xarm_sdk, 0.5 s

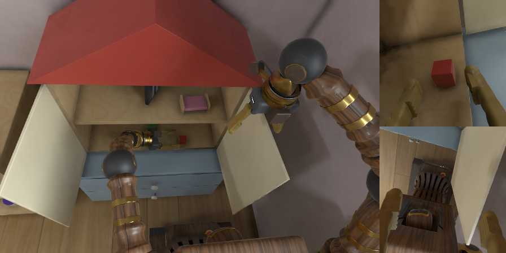R 363 -31 1042, 0 0 -100, 0 -100 0, 100. L 584 112 556, 16 -93 -34, -98 -17 1, 58. Camera 100 211 1500, 50 -16 -85, -9 -99 13
right.set_servo_cartesian([363.4, -31.5, 1042.5, 179.8, 0.0, 0.0])
right.set_gripper_position(850)
left.set_servo_cartesian([583.7, 112.1, 555.8, 179.1, -69.9, -79.1])
left.set_gripper_position(491)

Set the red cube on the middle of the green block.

right.set_servo_cartesian([363.5, -31.5, 1042.4, 179.9, 0.0, 0.0])
left.set_servo_cartesian([588.6, 78.7, 541.0, 179.9, -70.3, -80.0])
